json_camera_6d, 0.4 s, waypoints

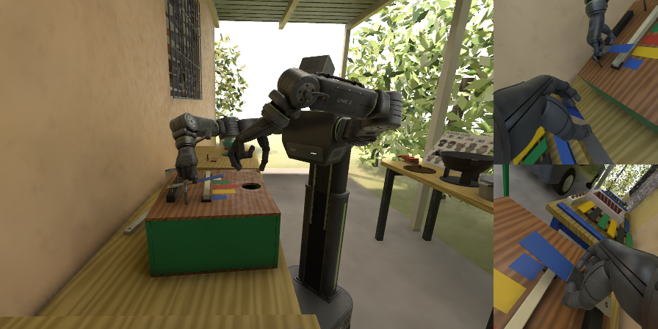R -162 58 759, 14 95 28, 14 26 -96, 15, tips 14 19 91, 14 57 91, 5 37 56, -8 35 50, -18 34 46. L 8 3 561, -2 97 26, 99 5 -14, 41, tips 13 -12 104, 20 -66 105, 6 -65 105, -8 -34 55, -18 -32 50. Base. Camera 1318, 2 -97 -25
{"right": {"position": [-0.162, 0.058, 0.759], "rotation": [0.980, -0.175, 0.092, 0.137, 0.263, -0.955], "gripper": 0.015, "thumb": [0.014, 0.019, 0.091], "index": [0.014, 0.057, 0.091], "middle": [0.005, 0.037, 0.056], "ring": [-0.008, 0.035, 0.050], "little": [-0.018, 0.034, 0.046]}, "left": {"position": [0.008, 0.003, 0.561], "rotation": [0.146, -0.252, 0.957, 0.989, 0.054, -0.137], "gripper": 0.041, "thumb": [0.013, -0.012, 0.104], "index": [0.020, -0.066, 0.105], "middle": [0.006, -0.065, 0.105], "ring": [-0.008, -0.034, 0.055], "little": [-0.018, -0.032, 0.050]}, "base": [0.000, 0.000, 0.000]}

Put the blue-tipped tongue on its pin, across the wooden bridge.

{"right": {"position": [-0.162, 0.067, 0.763], "rotation": [0.980, -0.173, 0.101, 0.150, 0.301, -0.942], "gripper": 0.000, "thumb": [0.014, 0.023, 0.089], "index": [0.015, 0.051, 0.089], "middle": [0.005, 0.037, 0.056], "ring": [-0.008, 0.034, 0.051], "little": [-0.018, 0.034, 0.046]}, "left": {"position": [0.008, 0.003, 0.561], "rotation": [0.146, -0.251, 0.957, 0.989, 0.054, -0.137], "gripper": 0.041, "thumb": [0.013, -0.012, 0.105], "index": [0.020, -0.066, 0.105], "middle": [0.005, -0.065, 0.105], "ring": [-0.008, -0.034, 0.055], "little": [-0.018, -0.032, 0.050]}, "base": [0.000, 0.000, 0.000]}
